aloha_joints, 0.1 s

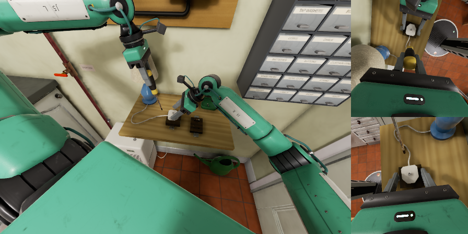R joints 66 -1 -65 90 -96 79 -30, 467 239 926, -25 59 -77, 92 38 0, 63. L joints -11 118 31 123 -53 79 158, 427 325 1092, 8 -19 -98, -90 -43 1, 28. Torso joints 542. Camera 123 42 1331, 58 32 -75, 49 -87 0
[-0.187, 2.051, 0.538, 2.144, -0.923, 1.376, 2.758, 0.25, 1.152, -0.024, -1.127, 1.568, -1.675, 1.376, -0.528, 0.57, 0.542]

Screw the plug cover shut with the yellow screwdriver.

[-0.240, 2.156, 0.573, 2.124, -0.892, 1.348, 2.778, 0.00, 1.147, 0.030, -1.079, 1.618, -1.658, 1.390, -0.515, 0.57, 0.541]
